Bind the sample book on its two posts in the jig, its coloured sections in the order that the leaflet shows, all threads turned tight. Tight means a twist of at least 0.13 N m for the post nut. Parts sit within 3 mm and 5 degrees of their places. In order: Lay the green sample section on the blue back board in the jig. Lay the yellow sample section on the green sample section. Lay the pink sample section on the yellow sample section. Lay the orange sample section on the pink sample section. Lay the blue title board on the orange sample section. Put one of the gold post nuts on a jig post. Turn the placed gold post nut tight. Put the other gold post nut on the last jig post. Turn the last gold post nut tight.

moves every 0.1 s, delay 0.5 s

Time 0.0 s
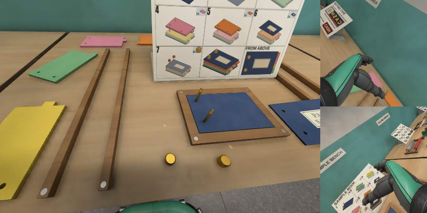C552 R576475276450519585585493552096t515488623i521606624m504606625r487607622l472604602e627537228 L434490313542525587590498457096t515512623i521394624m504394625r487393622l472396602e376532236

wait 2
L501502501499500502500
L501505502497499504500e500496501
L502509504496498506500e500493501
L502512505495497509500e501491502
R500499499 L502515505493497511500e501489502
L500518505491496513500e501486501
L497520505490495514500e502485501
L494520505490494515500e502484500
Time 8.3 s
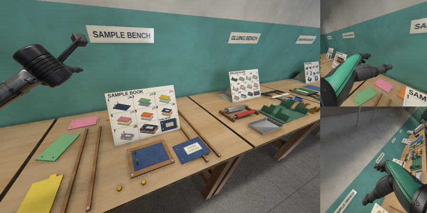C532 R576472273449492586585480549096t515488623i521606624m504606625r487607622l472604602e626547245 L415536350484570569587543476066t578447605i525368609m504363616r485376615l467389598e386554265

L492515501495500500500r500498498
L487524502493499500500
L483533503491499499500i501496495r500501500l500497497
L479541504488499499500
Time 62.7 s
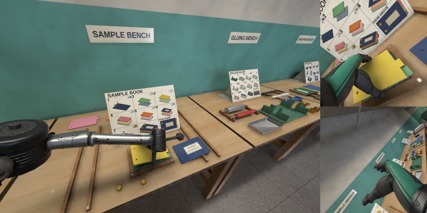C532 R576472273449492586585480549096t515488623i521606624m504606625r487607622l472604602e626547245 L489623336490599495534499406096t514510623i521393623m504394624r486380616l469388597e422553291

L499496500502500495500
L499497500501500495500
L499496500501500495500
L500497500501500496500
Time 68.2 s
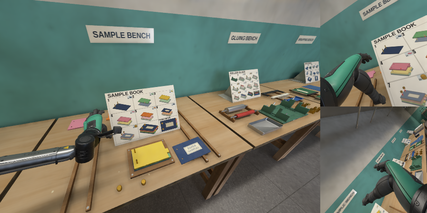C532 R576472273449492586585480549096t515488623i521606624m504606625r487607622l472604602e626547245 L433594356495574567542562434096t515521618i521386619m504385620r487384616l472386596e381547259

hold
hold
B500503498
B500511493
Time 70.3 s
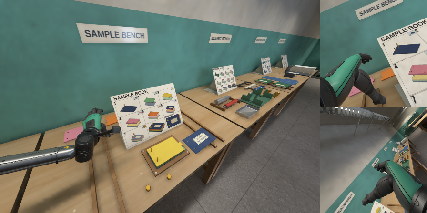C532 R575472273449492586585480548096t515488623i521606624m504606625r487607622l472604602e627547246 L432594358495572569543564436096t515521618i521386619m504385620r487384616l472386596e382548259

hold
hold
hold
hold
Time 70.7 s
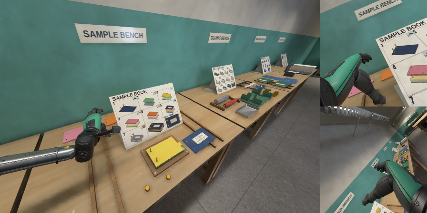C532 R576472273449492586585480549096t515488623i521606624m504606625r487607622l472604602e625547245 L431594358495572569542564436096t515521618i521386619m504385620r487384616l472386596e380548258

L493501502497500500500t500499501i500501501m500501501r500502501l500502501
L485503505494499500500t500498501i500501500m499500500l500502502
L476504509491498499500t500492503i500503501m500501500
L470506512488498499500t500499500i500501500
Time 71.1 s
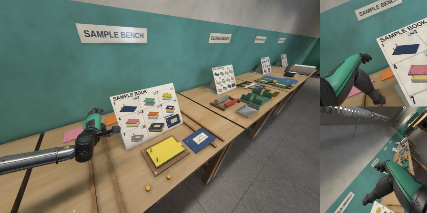C532 R576472273449492586585480549096t515488623i521606624m504606625r487607622l472604602e626547245 L431594358495572569542564436096t515521618i521386619m504385620r487384616l472386596e381548258

L462508515485498499500t500494502i500503502m500502501
L456509517482497500500t500490503i500506503m500503501e499489499
L453510518481496500500t500487504i500507503m500504501e502488505
L454509518481496500500t500506499i500497499m500499501e505489510
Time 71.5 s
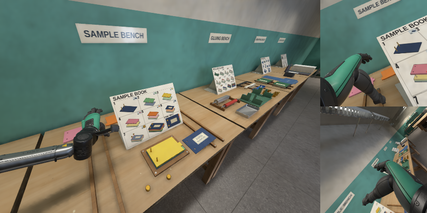C532 R576472273449492586585480549096t515488623i521606624m504606625r487607622l472604602e626547246 L429595359495575566543561434096t515521618i521386619m504385620r487385617l472388597e380547258

L453511518481496500500t500511497e508493514
L453510519481497500500e512493519
L453512519481497501500e517497525
L455514518482496501500e522502530
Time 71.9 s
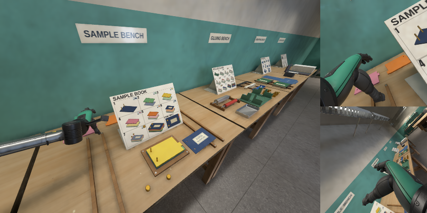C532 R576472273449492586585480549096t515488623i521606624m504606625r487607622l472604602e626547246 L413599364493587548546546424096t515514621i521390621m504387621r487386617l472389597e379544256

L461519516485496501500e525508530
L469523513488497501500e527512529
L480525507492498501500
L490523503496499502500
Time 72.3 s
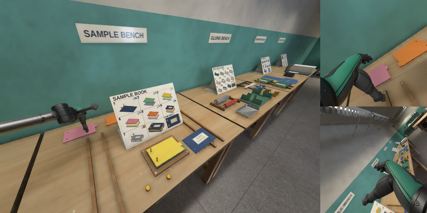C532 R576472273449492586585480549096t515488623i521606624m504606625r487607622l472604602e626547245 L394604372491597522550523416096t515518620i521387620m504386622r487386617l472389597e383540262

L497518500
L500512500500500501500
L500508499
L500504500
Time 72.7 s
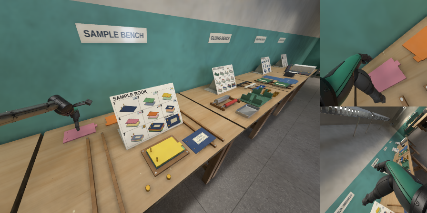C532 R576472273449492586585480549096t515488623i521606624m504606625r487607622l472604602e626547245 L377611378490600499553504416096t515520619i521387620m504386622r487386617l472389597e393543274

hold
hold
hold
hold
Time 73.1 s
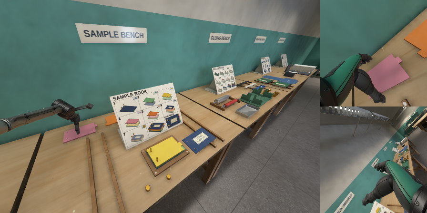C532 R576472273449492586585480549096t515488623i521606624m504606625r487607622l472604602e626547245 L375619378489599495554502416096t515520619i521387620m504386622r487386617l472389597e397547278

L500500500
L500502500
L500505500
L499506500
L499506501500501500500
L499505501
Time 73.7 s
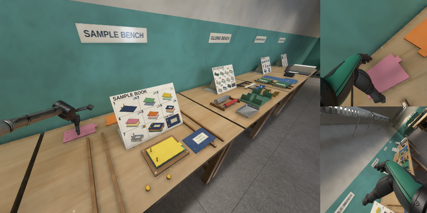C532 R576472273449492586585480549096t515488623i521606624m504606625r487607622l472604602e626547245 L375620378489599495554502416096t515520619i521387620m504386622r487386617l472389597e397548278

L500505501
L499505500
L499506500500500501500
L499506500
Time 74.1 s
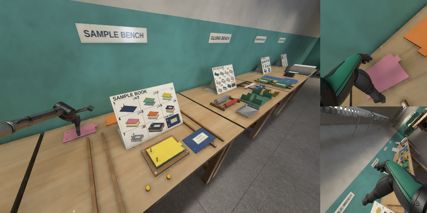C532 R576472273449492586585480549096t515488623i521606624m504606625r487607622l472604602e626547245 L374622378489599495554502416096t515520619i521387620m504386622r487386617l472389597e398549278

L500506501
L500505501
L500506500500501500500
L499506500
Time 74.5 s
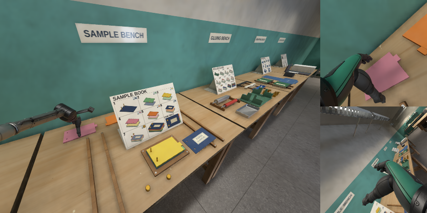C532 R576472273449492586585480549096t515488623i521606624m504606625r487607622l472604602e626547245 L374624379489599495553502415096t515520619i521387620m504386622r487386617l472389597e399550279

L499506500
L500505500
L500505500
L500506500
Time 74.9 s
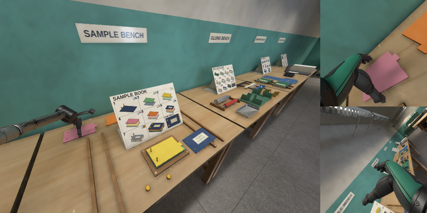C532 R576472273449492586585480549096t515488623i521606624m504606625r487607622l472604602e626547245 L374627379488599495553502415096t515520619i521387620m504386622r487386617l472389597e400552280

L500506500
L501506500
L500500500
hold
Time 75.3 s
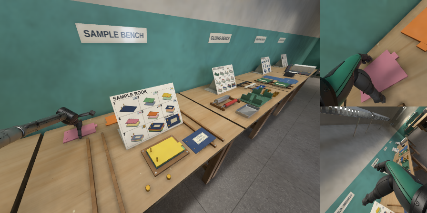C532 R576472273449492586585480549096t515488623i521606624m504606625r487607622l472604602e626547245 L374629379488599495552502415096t515520619i521387620m504386622r487386617l472389597e401553280

Lt502499500
hold
hold
hold
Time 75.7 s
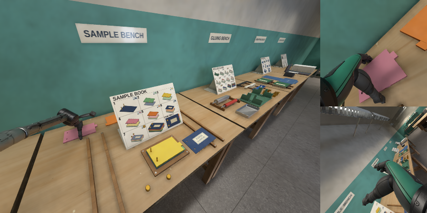C532 R576472273449492586585480549096t515488623i521606624m504606625r487607622l472604602e626547246 L374631379488599495553502415096t514520619i521387620m504386622r487386617l472389597e402555281

L500500500t500504499i501505502m500507503
Li501512504m500512502
Lm499512502
Lt500497502i503512503m500499501
Lt501488505i499505502m500497501
Lt502489504i499505502
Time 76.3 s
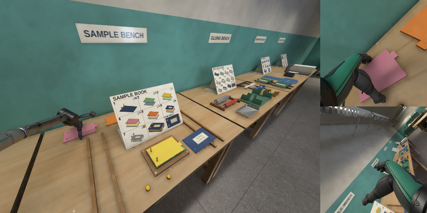C532 R576472273449492586585480549096t515488623i521606624m504606625r487607622l472604602e626547245 L374631379488599495552502415096t515519619i521387620m504386622r487386617l472389597e402555281

Lt503483505i498505502m500510501
Lt503476506i499509501m500512501
Lt503479506i500510502m499512501
Lt502480505m497506503
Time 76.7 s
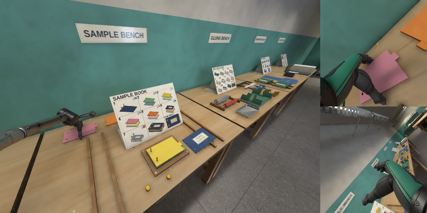C532 R576472273449492586585480549096t515488623i521606624m504606625r487607622l472604602e626547245 L374630379488599496553503415096t515523618i522397624m504396624r487386617l472389597e402554281

Li500511502
hold
hold
L499502500
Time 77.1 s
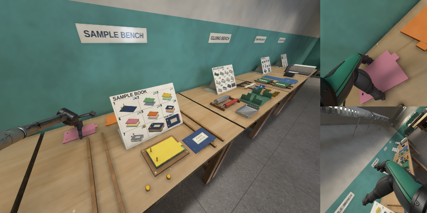C532 R576472273449492586585480549096t515488623i521606624m504606625r487607622l472604602e626547246 L374630379488599495552502415096t516514622i521398625m504398625r487386617l472389597e402554281

L499501500t501481504m500506501
L499499500
L500496500
L500493500
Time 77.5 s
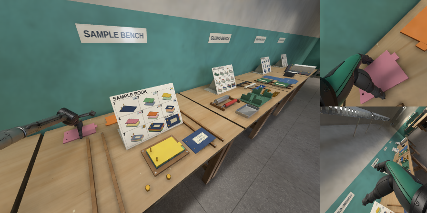C532 R576472273449492586585480549096t515488623i521606624m504606625r487607622l472604602e626547246 L374630379488599495552502415096t516513623i521398624m502398627r487386617l472389597e402554281

L500490500
L500486499
L500482499
L500480500
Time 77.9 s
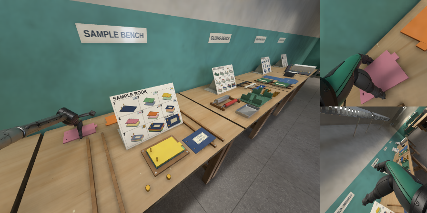C532 R576472273449492586585480549096t515488623i521606624m504606625r487607622l472604602e626547245 L374630379488599495552502415096t516513623i521398624m502398627r487386617l472389597e401554280

L500479500
L500482499
L501486500
L500492500
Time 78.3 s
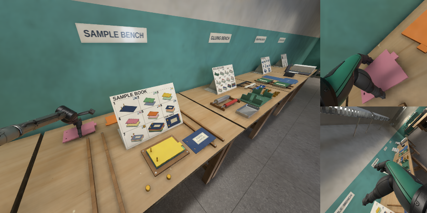C532 R576472273449492586585480549096t515488623i521606624m504606625r487607622l472604602e626547245 L374626379488599495553502415096t517513623i521398624m502397627r487386617l472389597e400552279

hold
hold
hold
hold
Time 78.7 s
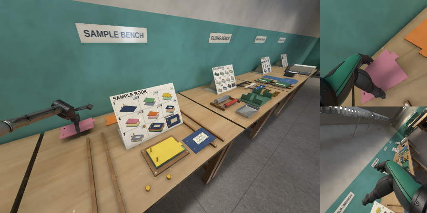C532 R576472273449492586585480549096t515488623i521606624m504606625r487607622l472604602e626547245 L374618379488599495553503415096t517513623i521398624m502397627r487386617l472389597e397548278

L501491499
L503484496
L510481487
L519485475e476483476
L527489465500500499500e473483469
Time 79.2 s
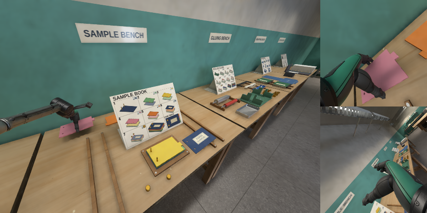C532 R576472273449492586585480549096t515488623i521606624m504606625r487607622l472604602e626547245 L374616379488599495553502415096t517513623i521398624m502397627r487386617l472389597e397547277

L532494458e475488468
L534496455
L534498454
L535500455499500499500
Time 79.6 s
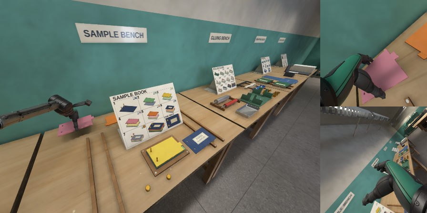C532 R576472273449492586585480549096t515488623i521606624m504606625r487607622l472604602e626547245 L376611377488599495553503415096t517513623i521398624m502397627r487386617l472389597e393544274

L535500455
L535499455499500499500
L535499455e492499481
L536500456499500499500e495499486
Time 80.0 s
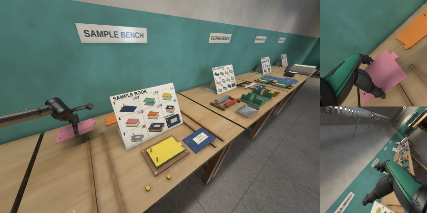C532 R576472273449492586585480549096t515488623i521606624m504606625r487607622l472604602e626547245 L388608361488599496553503415096t517513623i521398624m502397627r487386617l472389597e382539261

L538500458e496500490
L542500463499500499500
L546500469
L551499480499500499500
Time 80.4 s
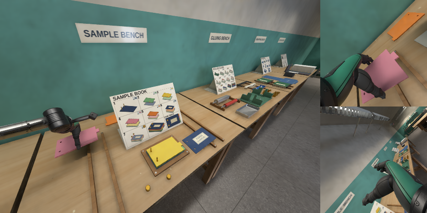C532 R576472273449492586585480549096t515488623i521606624m504606625r487607622l472604602e626547245 L402608342489599497553503415096t517513623i521398624m502397627r487386617l472389597e377540250

L555500490e518494541
L556499500499500499500
L556499508
L555499513
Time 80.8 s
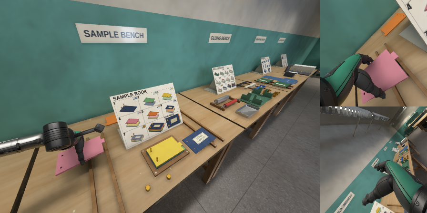C532 R576472273449492586585480549096t515488623i521606624m504606625r487607622l472604602e626547245 L417607325490599497553503415096t517513623i521398624m502397627r487386617l472389597e375540247

L554499515500500499500e541501544
L554498516e543500539
L554498516e546501535
L554498515500500499500e547503530
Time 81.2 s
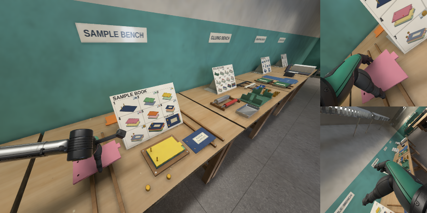C532 R576472273449492586585480549096t515488623i521606624m504606625r487607622l472604602e626546245 L439607319491600497553503415096t517513623i521398624m502397627r487386617l472389597e382538261

L554498516e547504525
L554499516e549505521
L552499515e549505517
L547500513501500499500e544504512
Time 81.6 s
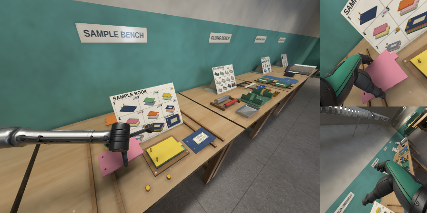C532 R576472273449492586585480548096t515488623i521606624m504606625r487607622l472604602e626546245 L462607325491600497553502415096t517513623i521398624m502397627r487386617l472389597e400539280

L539502511e536505507
L529504509e528505504
L519505506501501499500e519504502
L509506503
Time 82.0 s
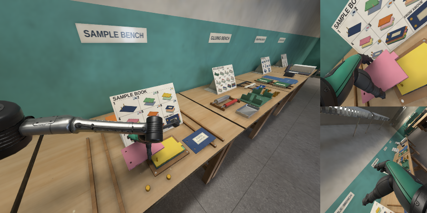C532 R576472273449492586585480548096t515488623i521606624m504606625r487607622l472604602e626547245 L485607331492600497554502416096t517513623i521398624m502397627r487386617l472389597e421541291

L503504502
L500503500
hold
hold
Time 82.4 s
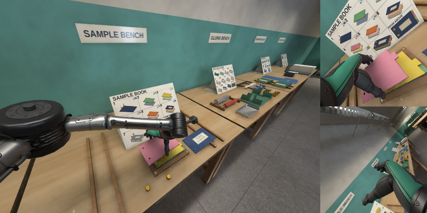C532 R576472273449492586585480548096t515488623i521606624m504606625r487607622l472604602e626547245 L502607336493600497554502416096t517513623i521398624m502397627r487386617l472389597e437543295

L500500500
hold
hold
hold
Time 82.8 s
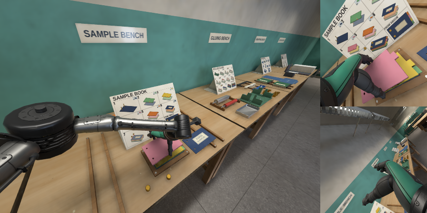C532 R576472273449492586585480549096t515488623i521606624m504606625r487607622l472604602e626547245 L504610337493600498553502415096t517513623i521398624m502397627r487386617l472389597e440544295

L503500503
L505502507
L507503509499500499500
L506503509
L505503508
L503503505
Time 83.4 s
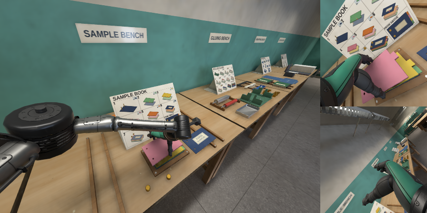C532 R576472273449492586585480549096t515488623i521606624m504606625r487607622l472604602e626547245 L504610337493600498553502415096t517513623i521398624m502397627r487386617l472389597e440544295

L502503502
L501503501
L500503500
L499503500
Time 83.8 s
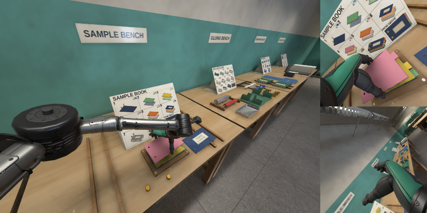C532 R576472273449492586585480549096t515488623i521606624m504606625r487607622l472604602e626547245 L507611340494600497553500415096t517513623i521398624m502397627r487386617l472389597e443545295

L500502500
L500501500
L500501500
L501501501
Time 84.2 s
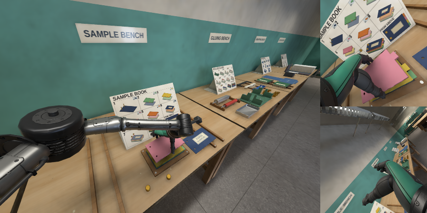C532 R576472273449492586585480549096t515488623i521606624m504606625r487607622l472604602e626547245 L508613342494600497553500415096t517513623i521398624m502397627r487386617l472389597e444546295

hold
L502500500
hold
L500500500
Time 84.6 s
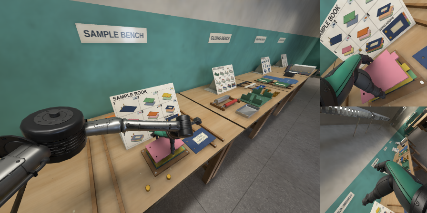C532 R576472273449492586585480549096t515488623i521606624m504606625r487607622l472604602e626547245 L508614342494600497553501415096t517513623i521398624m502397627r487386617l472389597e445547295

L499500500
L499500499
hold
hold
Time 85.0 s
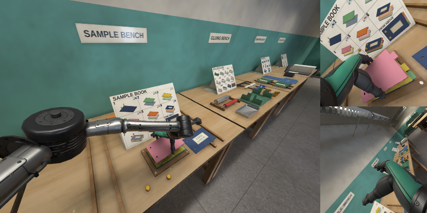C532 R576472273449492586585480549096t515488623i521606624m504606625r487607622l472604602e626547245 L508614342494600497553501415096t517513623i521398624m502397627r487386617l472389597e445547295

hold
L500501500499501501500
L500503500498501501500
L501505500498500502500
